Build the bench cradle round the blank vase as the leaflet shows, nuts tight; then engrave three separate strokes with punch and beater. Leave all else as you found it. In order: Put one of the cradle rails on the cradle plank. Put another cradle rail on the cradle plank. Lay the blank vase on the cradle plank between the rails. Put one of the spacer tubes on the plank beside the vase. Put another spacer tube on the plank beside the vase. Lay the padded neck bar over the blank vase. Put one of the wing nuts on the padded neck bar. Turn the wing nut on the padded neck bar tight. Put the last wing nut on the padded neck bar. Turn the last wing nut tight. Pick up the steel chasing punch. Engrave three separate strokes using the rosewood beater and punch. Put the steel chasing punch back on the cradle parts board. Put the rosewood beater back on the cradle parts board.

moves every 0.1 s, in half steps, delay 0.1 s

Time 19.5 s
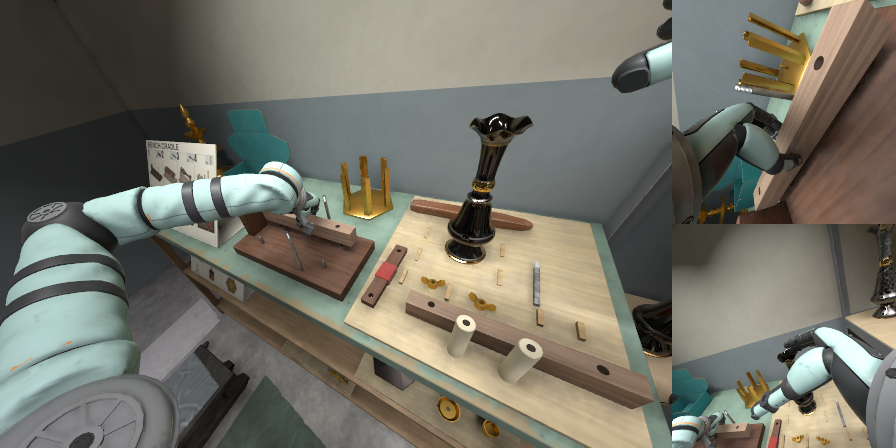C538 R536503282444537574576489564081t513490603i518589604m503590605e606507202 L466584365464590523446500416023t512480604i517444605m504443605e398535310 E533524

hold
hold
L500512498
L500526498
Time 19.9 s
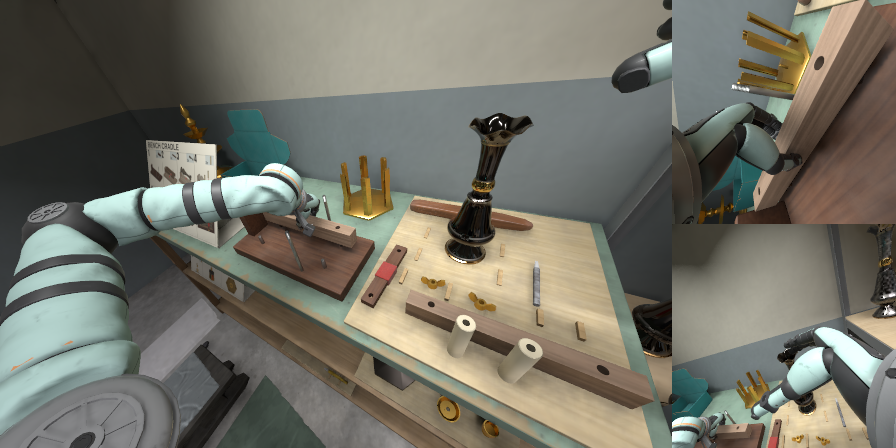C538 R536503282444537574576489564081t513490603i518589604m503590605e606507202 L465585365464590523446501416023t512480604i517444605m504443605e398535310 E533524

L500522496
L500512496
L502502498
hold
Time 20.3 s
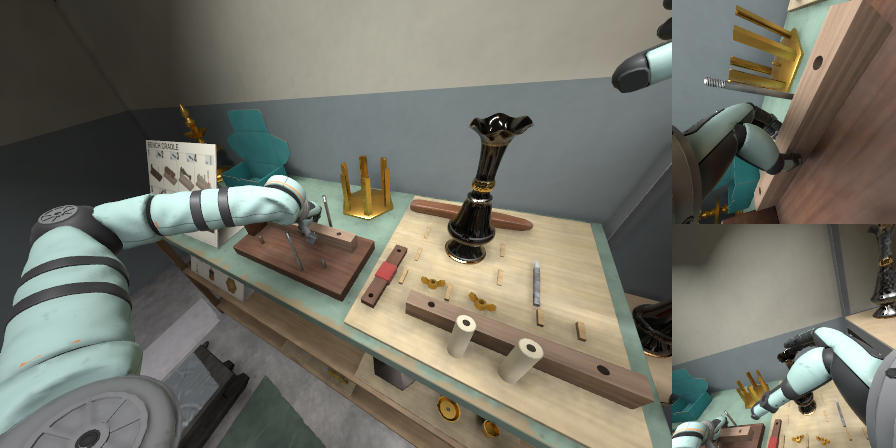C538 R536503282444537574576489564081t513490603i518589604m503590605e606507202 L465590365464590523446500416023t512480604i517444605m504443605e399537311 E533524

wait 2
L500498496t501488497i500507498m500505498
Lt500499500i500500501m500501500
Lt500501500i500499500m500499500
Lt500502500i500499500m500499500
Lt500502500i500498500m500498500
Lt500503500i500498500m500497500
Lt501507500i500491500m500491500
